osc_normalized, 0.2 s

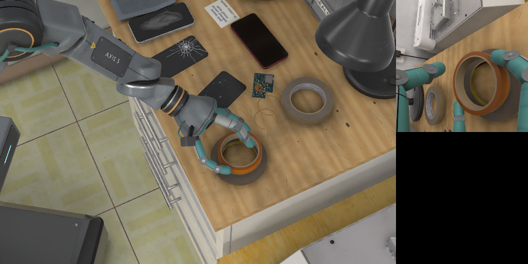R 692 173 65, 84 -22 -50, -48 13 -87, 80, tips 0 -34 144, 50 22 147, -50 22 147. Camera 732 -399 1205, -10 46 -88, 99 17 -3

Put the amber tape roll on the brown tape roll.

[-0.001, -0.004, -0.018, 0.000, 0.000, 0.000, 0.09, 0.000, 0.000, 0.000, 0.000, 0.000, 0.000, 0.000, 0.000, 0.000]
